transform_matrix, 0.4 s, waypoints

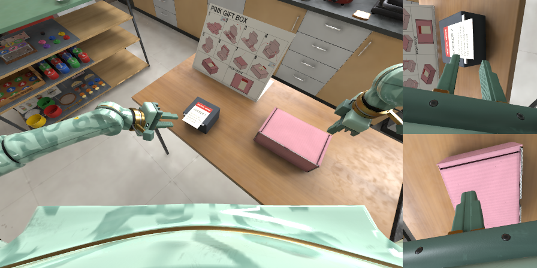R 384 -430 962, 8 -5 -100, -79 60 -9, 0. L 446 107 926, 40 -68 -62, -32 53 -79, 30. Base. Head 0 60. Camera 117 -1 1403, 50 0 -87, 0 -100 0
right matrix: -0.607 -0.791 0.078 0.384 -0.795 0.605 -0.053 -0.430 -0.005 -0.094 -0.996 0.962; gripper: 0.000
left matrix: -0.860 -0.318 0.399 0.446 -0.510 0.529 -0.678 0.107 0.004 -0.787 -0.617 0.926; gripper: 0.030
base: 0.000 0.000 0.000
head: -0.001 1.052

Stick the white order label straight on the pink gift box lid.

right matrix: -0.607 -0.791 0.077 0.384 -0.795 0.605 -0.053 -0.430 -0.005 -0.094 -0.996 0.962
left matrix: -0.862 -0.130 0.489 0.458 -0.506 0.224 -0.833 0.095 -0.001 -0.966 -0.259 0.892
head: -0.003 1.051
